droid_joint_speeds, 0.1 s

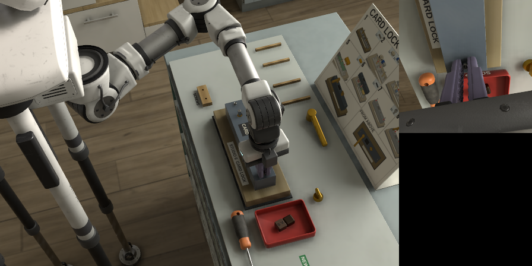R joints -30 100 91 119 82 85 -5, 608 -211 956, 0 1 -100, 99 10 0, 8. Torso joints 667. Base. Camera 374 -912 2013, 8 64 -77, 97 -24 -10

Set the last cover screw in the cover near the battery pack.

[0.00, -0.08, -0.05, -0.01, 0.04, 0.08, 1.99, 1.00, 0.000, 0.000, 0.000, 0.00]
